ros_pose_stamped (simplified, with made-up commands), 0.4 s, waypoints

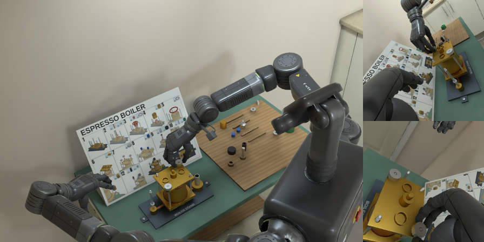R 508 -113 152, 2 3 -100, 60 80 4, 21, tips 15 29 124, 24 65 126, 6 64 125, -10 41 66, -21 39 59. L 596 194 208, -4 -28 -96, 10 95 -28, 96, tips 15 12 123, 21 -106 124, 4 -106 125, -13 -107 122, -28 -104 102. Base. Camera -147 727 1281, 45 -60 -66, -83 -56 -6
right_pose: {position: {x: 0.5083, y: -0.1130, z: 0.1522}, orientation: {x: 0.317, y: 0.948, z: 0.017, w: 0.004}}
right_gripper: {position: 0.0208}
right_thumb: {thumb_x: 0.0148, thumb_y: 0.0286, thumb_z: 0.1241}
right_index: {index_x: 0.0242, index_y: 0.0646, index_z: 0.1256}
right_middle: {middle_x: 0.0060, middle_y: 0.0640, middle_z: 0.1254}
right_ring: {ring_x: -0.0099, ring_y: 0.0407, ring_z: 0.0660}
right_little: {little_x: -0.0211, little_y: 0.0395, little_z: 0.0593}
left_pose: {position: {x: 0.5964, y: 0.1941, z: 0.2084}, orientation: {x: -0.051, y: -0.988, z: 0.142, w: 0.012}}
left_gripper: {position: 0.0960}
left_thumb: {thumb_x: 0.0150, thumb_y: 0.0120, thumb_z: 0.1231}
left_index: {index_x: 0.0211, index_y: -0.1057, index_z: 0.1242}
left_middle: {middle_x: 0.0040, middle_y: -0.1062, middle_z: 0.1253}
left_ring: {ring_x: -0.0125, ring_y: -0.1069, ring_z: 0.1215}
left_little: {little_x: -0.0281, little_y: -0.1044, little_z: 0.1022}
base: {forward: 0.0000, left: 0.0000, turn_left: 0.000}

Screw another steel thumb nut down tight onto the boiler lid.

right_pose: {position: {x: 0.5077, y: -0.1122, z: 0.1518}, orientation: {x: 0.367, y: 0.930, z: 0.017, w: 0.005}}
right_gripper: {position: 0.0000}
right_thumb: {thumb_x: 0.0180, thumb_y: 0.0560, thumb_z: 0.1134}
right_index: {index_x: 0.0217, index_y: 0.0494, index_z: 0.1207}
right_middle: {middle_x: 0.0055, middle_y: 0.0500, middle_z: 0.1193}
right_ring: {ring_x: -0.0099, ring_y: 0.0407, ring_z: 0.0635}
right_little: {little_x: -0.0211, little_y: 0.0395, little_z: 0.0573}
left_pose: {position: {x: 0.5965, y: 0.1941, z: 0.2083}, orientation: {x: -0.051, y: -0.989, z: 0.142, w: 0.012}}
base: {forward: 0.0000, left: 0.0001, turn_left: 0.000}
